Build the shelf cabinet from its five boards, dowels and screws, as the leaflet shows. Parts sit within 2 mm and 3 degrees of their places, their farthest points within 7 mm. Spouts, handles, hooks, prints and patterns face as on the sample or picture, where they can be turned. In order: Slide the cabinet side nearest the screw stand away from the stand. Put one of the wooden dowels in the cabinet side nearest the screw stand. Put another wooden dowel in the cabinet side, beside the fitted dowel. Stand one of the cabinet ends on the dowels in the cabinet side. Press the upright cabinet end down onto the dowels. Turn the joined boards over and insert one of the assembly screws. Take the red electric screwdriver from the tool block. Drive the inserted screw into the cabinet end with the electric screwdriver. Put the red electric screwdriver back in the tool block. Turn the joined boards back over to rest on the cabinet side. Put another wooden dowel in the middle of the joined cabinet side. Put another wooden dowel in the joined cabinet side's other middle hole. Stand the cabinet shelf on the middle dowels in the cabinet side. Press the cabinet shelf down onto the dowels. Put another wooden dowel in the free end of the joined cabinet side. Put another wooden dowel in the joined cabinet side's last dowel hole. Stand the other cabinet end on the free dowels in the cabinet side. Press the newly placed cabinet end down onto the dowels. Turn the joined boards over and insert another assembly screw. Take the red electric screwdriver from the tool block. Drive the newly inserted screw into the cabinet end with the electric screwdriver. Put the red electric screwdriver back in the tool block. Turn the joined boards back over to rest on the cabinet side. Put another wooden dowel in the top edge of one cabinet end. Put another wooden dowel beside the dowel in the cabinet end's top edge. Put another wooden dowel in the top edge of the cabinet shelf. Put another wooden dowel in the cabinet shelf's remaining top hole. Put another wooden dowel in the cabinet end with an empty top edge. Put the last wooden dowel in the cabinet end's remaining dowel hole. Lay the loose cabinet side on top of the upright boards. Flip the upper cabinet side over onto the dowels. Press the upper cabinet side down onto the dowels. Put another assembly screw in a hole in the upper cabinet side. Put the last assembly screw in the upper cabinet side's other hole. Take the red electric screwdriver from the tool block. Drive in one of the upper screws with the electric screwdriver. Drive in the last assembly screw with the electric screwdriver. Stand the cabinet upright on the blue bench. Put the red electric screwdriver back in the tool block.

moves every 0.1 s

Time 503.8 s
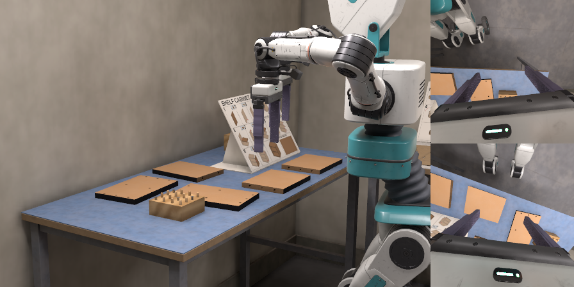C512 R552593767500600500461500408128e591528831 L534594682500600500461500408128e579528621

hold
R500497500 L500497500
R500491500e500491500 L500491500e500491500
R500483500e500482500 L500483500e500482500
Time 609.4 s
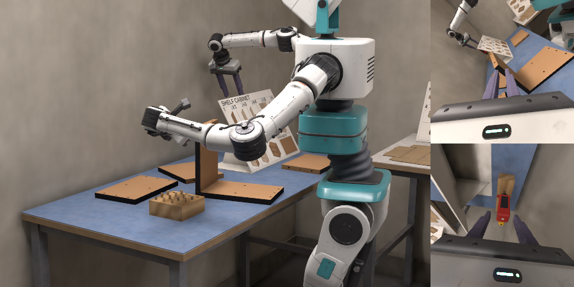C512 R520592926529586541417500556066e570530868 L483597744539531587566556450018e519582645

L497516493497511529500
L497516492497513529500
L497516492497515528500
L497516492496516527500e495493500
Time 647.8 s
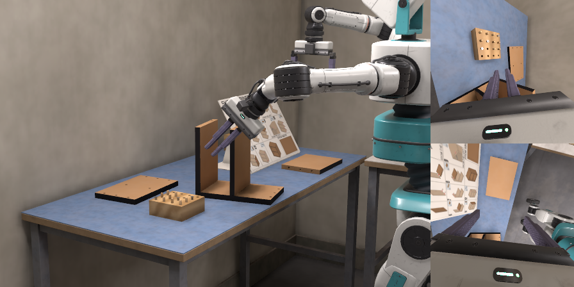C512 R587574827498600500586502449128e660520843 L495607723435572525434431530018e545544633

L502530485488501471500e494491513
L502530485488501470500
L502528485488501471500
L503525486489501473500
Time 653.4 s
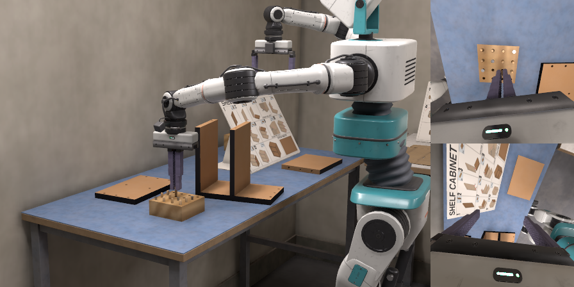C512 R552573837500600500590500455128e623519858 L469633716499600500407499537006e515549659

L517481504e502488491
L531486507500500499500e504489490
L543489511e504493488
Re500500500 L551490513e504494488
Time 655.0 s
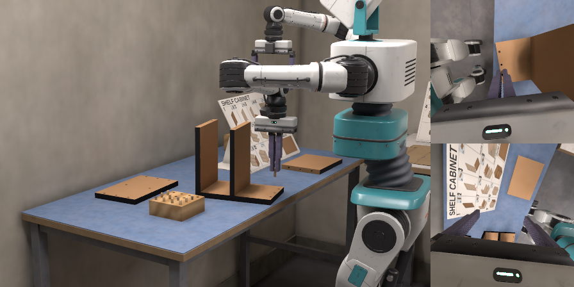C512 R552573837500600500590500455128e623520858 L547629750500600499407500537006e512546686

L515525531
L507521519
L502518508e502507508
L500510502
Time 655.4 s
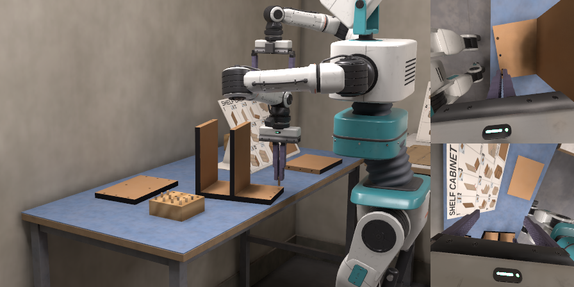C512 R552573837500600500590500455128e623519858 L552639760500600500407500536006e514552697

L500503500
hold
hold
L499503500
L498507501
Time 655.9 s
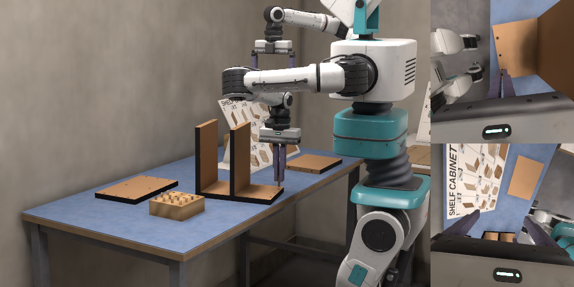C512 R552573837500600500590500455128e623519858 L552640759500600500407500536006e514552697

L499509501
L500510500
L500511500
L499511500
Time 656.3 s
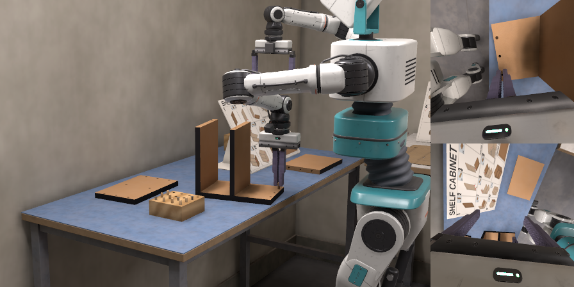C512 R552573837500600500590500455128e623519858 L551644760500600500407500537006e515555698

L499512500
L499513500
L499513500
hold
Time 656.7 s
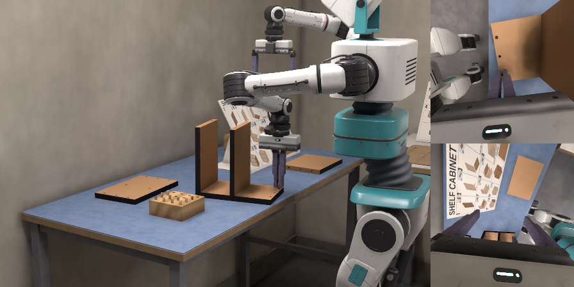C512 R552573837500600500590500455128e623519858 L551645760500600500407500537006e515556698

hold
hold
L500505500
L500500500500500500512
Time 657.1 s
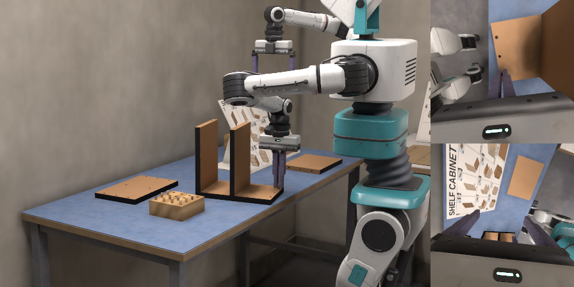C512 R552573837500600500590500455128e623519858 L551646760500600500407500537006e515556698

L500499500
hold
hold
L500498500
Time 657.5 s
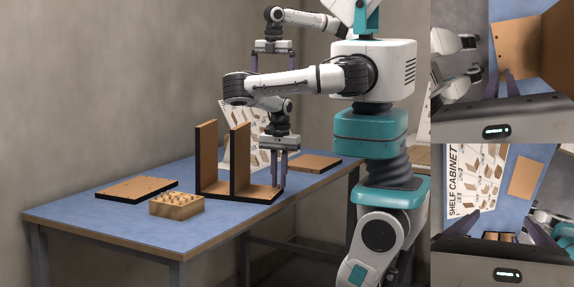C512 R552573837500600500590500455128e623519858 L551645760500600500407500537018e515556698

L499489499
L498480497
L493477488
L487477477
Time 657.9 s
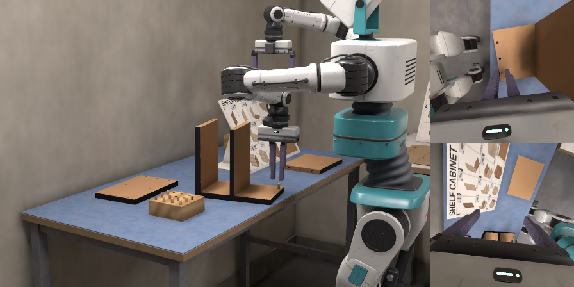C512 R552573837500600500590500455128e623519858 L550638757500600500407500537018e514552694

L480473466e494478457
L474469459
L467471458
L460477462
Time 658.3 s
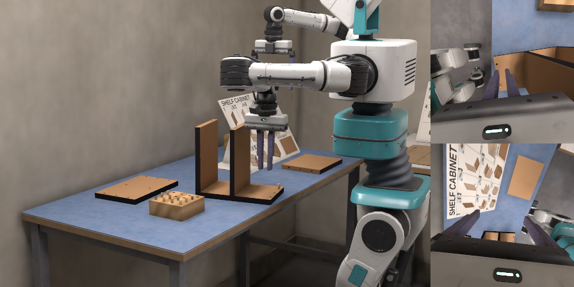C512 R552573837500600500590500455128e623520858 L536624739500600501407500537018e513543671

L451488469
L444498476
L441506483e506499480
L440510487
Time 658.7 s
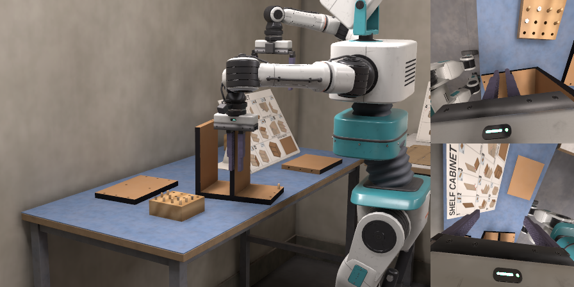C512 R552573837500600500590500455128e623520858 L511624729501600500407500537018e516542656

L439511489
L439511488
L440512488
L440512489e495506514
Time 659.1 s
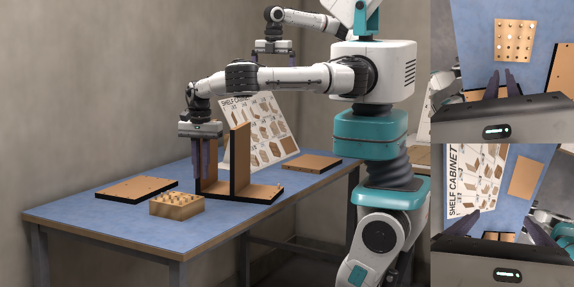C512 R552573837500600500590500455128e623520858 L485629724501600500407501537018e516545657

L443511490e494504518
L448510491
L460509494
L474506496
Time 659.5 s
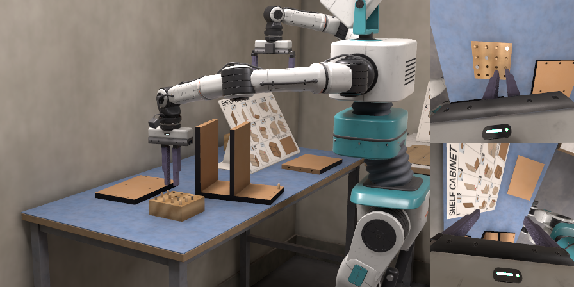C512 R552573837500600500590500455128e623519858 L464633720501600500407501537018e514548665

L487503499
hold
L500500501
hold
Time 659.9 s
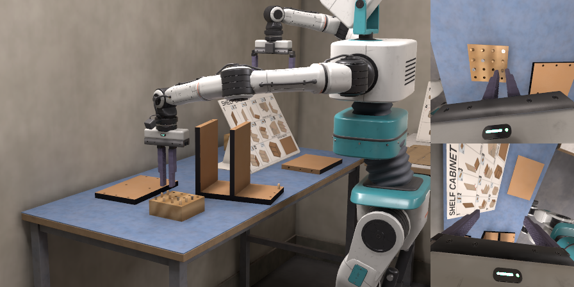C512 R552573837500600500590500455128e623519858 L462633720500600500407500537018e513549667

L500501500
L500506500
L500512500
L500513501
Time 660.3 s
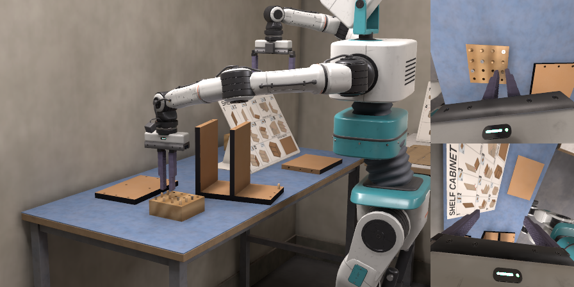C512 R552573837500600500590500455128e623519858 L462636720500600500407500537018e513550667

L500511501500500500482
L500507500
hold
hold
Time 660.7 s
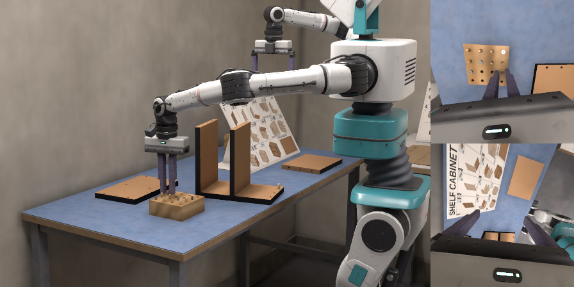C512 R552573837500600500590500455128e623519858 L462639720500600500407500537018e513552668

hold
hold
L500498500
L500489500
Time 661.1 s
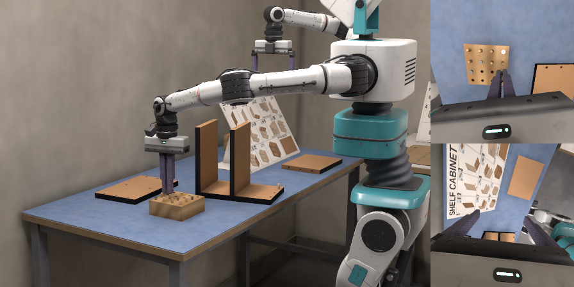C512 R552573837500600500590500455128e623519858 L463638720500600500407500537006e513551668

L502480500
L510480500
L520486501
L535493502e505490478
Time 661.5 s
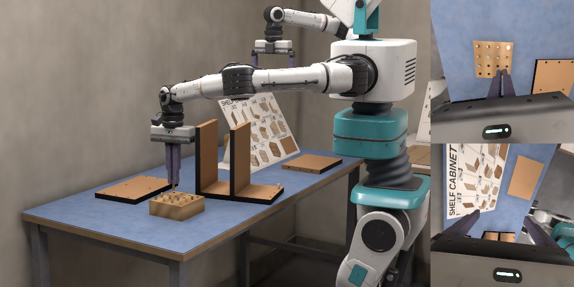C512 R552573837500600500590500455128e623519858 L469630720499600500407500537006e514548663

L550498502e507492473
L559500502e509495474
L563500503e508497479
L565500503e507498483
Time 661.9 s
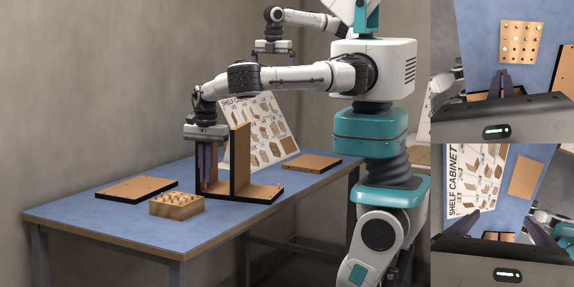C512 R552573837500600500590500455128e623519858 L495630721499600500407499537006e517545652

L565501503e505499488
L565501503e502499495
L565500503
L564500503
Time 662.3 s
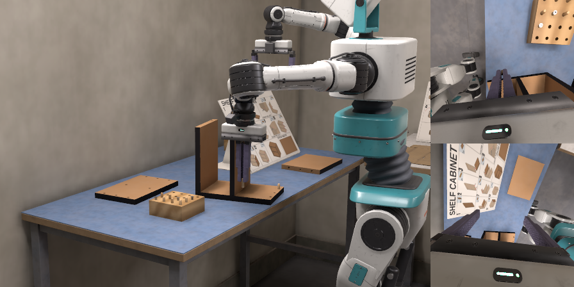C512 R552573837500600500590500455128e623519858 L524630722499600500407499536006e519544649

L560502504
L547504511
L533507520e488503533
L517512529
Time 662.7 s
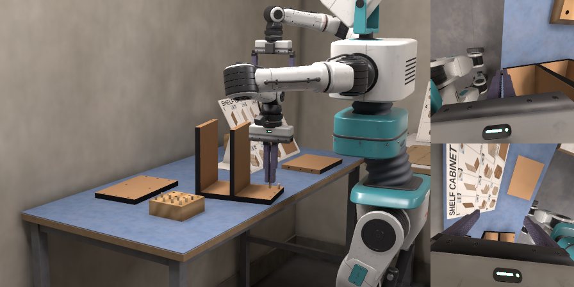C512 R552573837500600500589500455128e623519858 L542633729499600500407500537006e515547659

L505515534
L501517524
L500516511
L499510503
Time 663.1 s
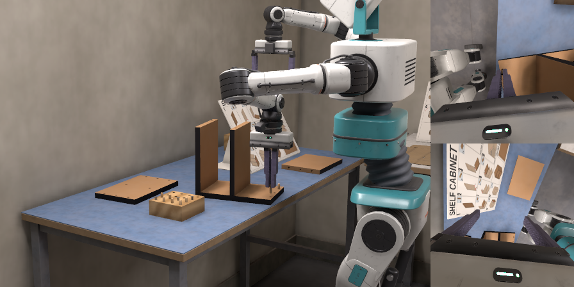C512 R552573837500600500590500455128e623519858 L543639737500600499407500537006e513551671

L499504501
hold
hold
L500503500
L500507499
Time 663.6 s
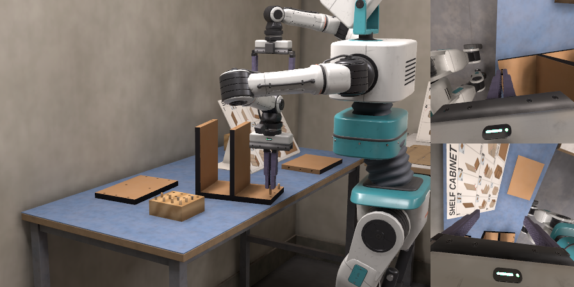C512 R552573837500600500590500455128e623519858 L543640737500600500407500537006e513552672

L500509499
L500510500
L501511500
L500512500
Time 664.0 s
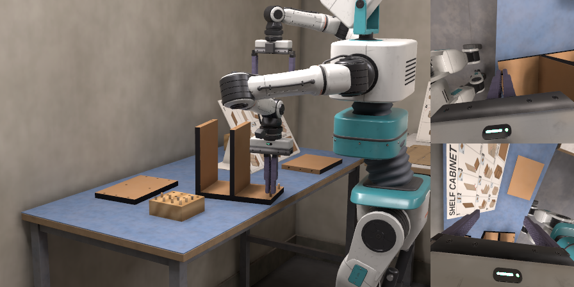C512 R552573837500600500590500455128e623519858 L543644737500600500407500537006e513554672

L500513500
L500513499
L500514499
hold
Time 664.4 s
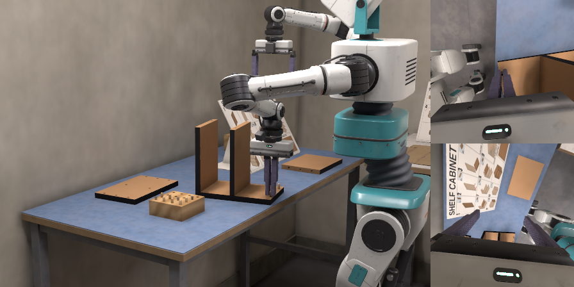C512 R552573837500600500590500455128e623519858 L543645737500600500407499537006e513555672

hold
hold
R497508495500503500500 L500505499
R495518488500506500500 L500500500500500500512
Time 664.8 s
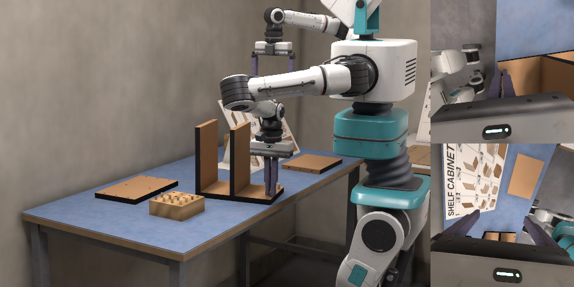C512 R552576835500600500588500453128e623520858 L543646737500600500407500537006e513555672

R494529480500510500500 L500498500
R494537474500513500500 L500497500
R493544470500515500500e482507496 L500488499
R491547468500516500500 L498479497500500500540
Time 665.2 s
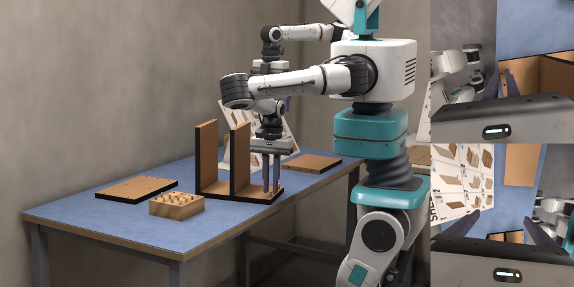C512 R549593824500600501577500436128e617523857 L543642737500600500407500537029e513554672

R491547468500516500500 L495472489500500500540
R492547468499516500500 L491468479500500500540
R492547467499516501500e473516489 L487464472500500500540e507475462
R492547467500516501500e471516486 L484463471499500500540
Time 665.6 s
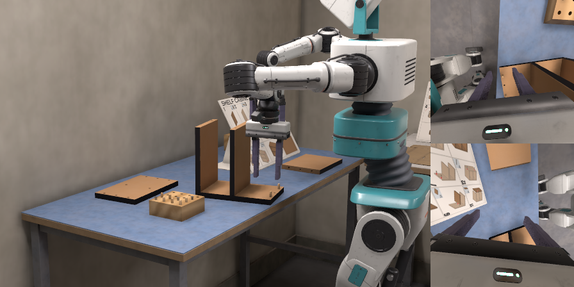C512 R545612811501600501561500421128e605530853 L539629729499600501407499537058e515545659

R492547468500516501500e471518484 L478470481499500499540
R491547469499516500500e471522482 L470479494499500499540
R491544470499515500500e474523482 L461484505499500500540
R493539473500514501500e477520481 L458488512500500500530
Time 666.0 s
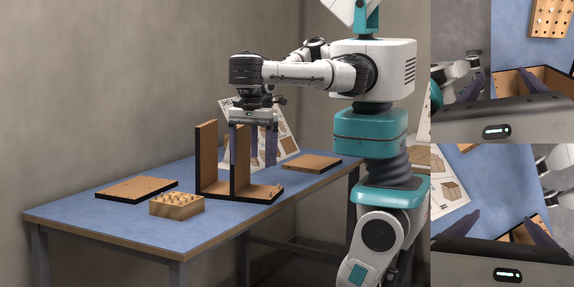C512 R541635795501600500538500407128e592539845 L523618726500600500407500537098e518539651

R495529480500510501500 L469491518
R496519487499506501500 L484493523
R498509494499503501500 L501496532
R500503498500501500500 L515499540
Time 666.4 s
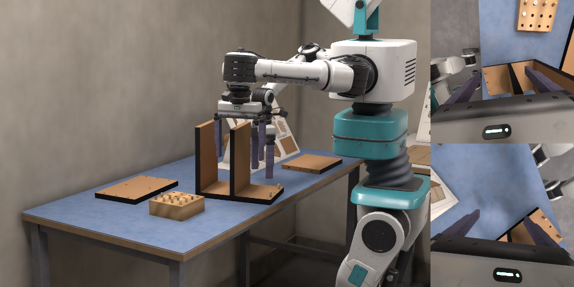C512 R540642790500600500530500404128e587544841 L518615736501600500407500537128e515539661

L519505545e491499547
L518510545e494502548
L514510536e498503540
L509507523
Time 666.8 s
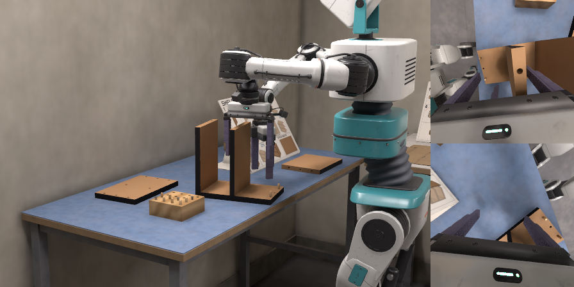C512 R540642790500600500529500404128e586544840 L526619755500600500407500537128e512539681

L503503511
hold
L500500500
hold
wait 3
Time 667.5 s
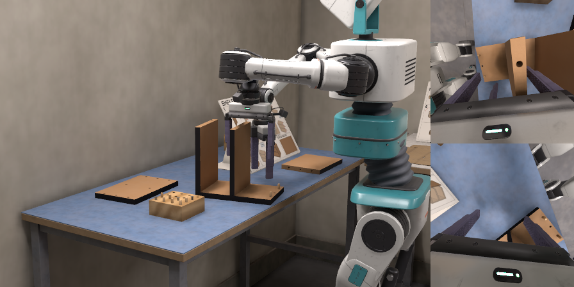C512 R540642790500600500529500404128e586544840 L527619757500600500407500537128e512539684

R501499500
hold
hold
hold
B500500498
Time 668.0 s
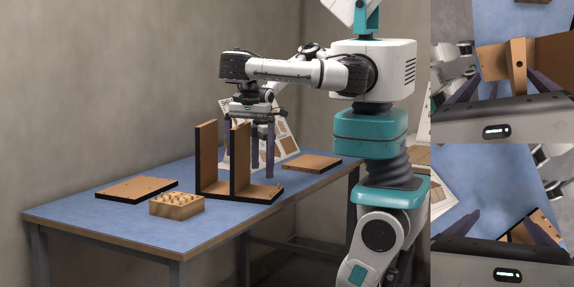C512 R540641790500600500529500404128e587544840 L527619757500600500407500537128e512539684

B500500491
B501500480
B502500469
L500500501 B502500460
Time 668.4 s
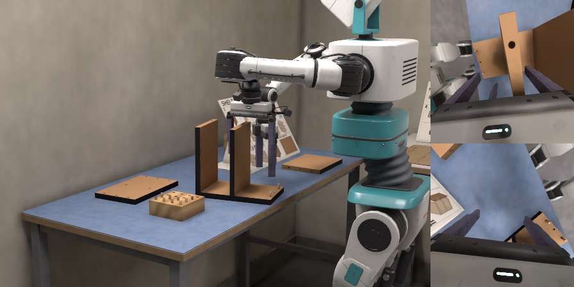C512 R543641795500600501524500403128e593544843 L528619763500600500409500542128e510539691

L501500501 B502500452
R501500500 L501500501 B503500444
B504500437
B504500432
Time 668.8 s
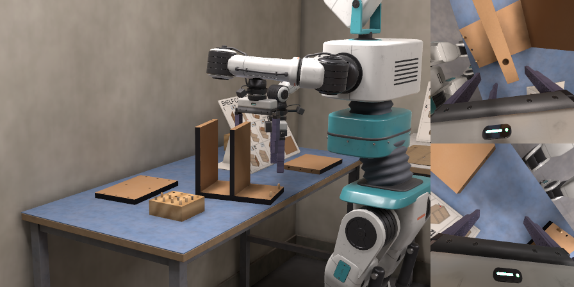C512 R557642811500600500504500400128e611544848 L535619783500600500419500559128e504540712

B504499427
R501500500 B504499424
B504500423
B504500423
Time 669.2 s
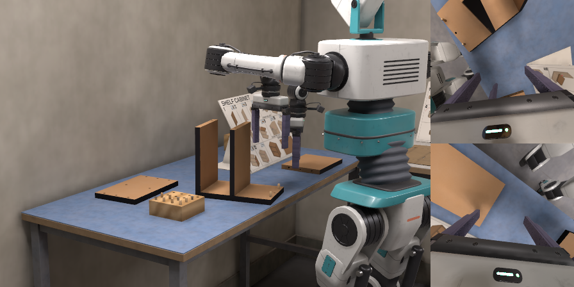C512 R577642827500600500481500402128e638544850 L549619804500600500435500576128e502540742

L500500500 B504500423
B504500426
B504500430
B504500435
